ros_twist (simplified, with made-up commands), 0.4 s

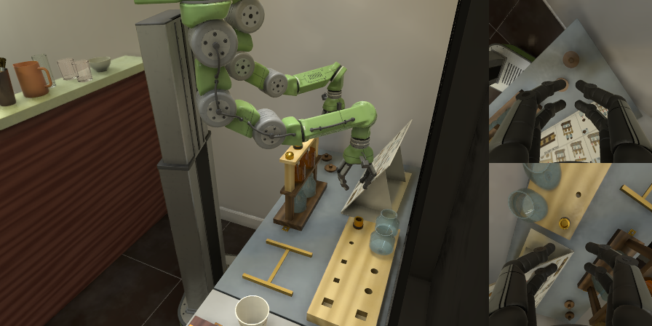R 482 -14 164, -1 0 -100, -98 -21 1, 46, tips 19 -31 147, 18 31 147, -18 30 147, -18 -30 147. L 412 445 153, 0 0 -100, 85 52 0, 14, tips 18 15 147, 18 -15 147, -18 -15 146, -18 15 146. Base. Camera 355 -1089 878, -20 84 -51, 98 20 -6

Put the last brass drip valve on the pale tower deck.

right_twist: {linear: {x: 0.030, y: -0.037, z: -0.217}, angular: {x: 0.01, y: 0.00, z: 0.02}}
right_gripper: {position: 0.045}
right_thumb: {thumb_x: 0.000, thumb_y: 0.000, thumb_z: 0.000}
right_index: {index_x: 0.000, index_y: 0.000, index_z: 0.000}
right_middle: {middle_x: 0.000, middle_y: 0.000, middle_z: 0.000}
right_ring: {ring_x: 0.000, ring_y: 0.000, ring_z: 0.000}
left_twist: {linear: {x: 0.000, y: 0.000, z: 0.000}, angular: {x: 0.00, y: 0.00, z: 0.00}}
left_gripper: {position: 0.014}
left_thumb: {thumb_x: 0.000, thumb_y: 0.000, thumb_z: 0.000}
left_index: {index_x: 0.000, index_y: 0.000, index_z: 0.000}
left_middle: {middle_x: 0.000, middle_y: 0.000, middle_z: 0.000}
left_ring: {ring_x: 0.000, ring_y: 0.000, ring_z: 0.000}
cmd_vel: {linear: {x: 0.000, y: 0.000}, angular: {z: 0.000}}
